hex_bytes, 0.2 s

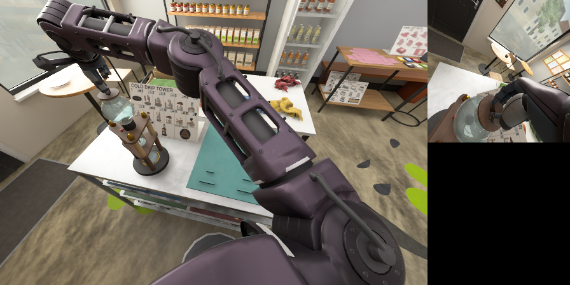R -345 251 412, 4 100 4, -68 0 74, 12, tips 12 26 104, 20 50 105, 5 52 105, -8 36 47, -19 35 43. Base. Head -28 52. Camera 1506, 0 78 62, 100 0 0

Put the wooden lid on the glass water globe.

7F58007E1800800800D838007A881280682680F801839812800800800800800800800800800800800
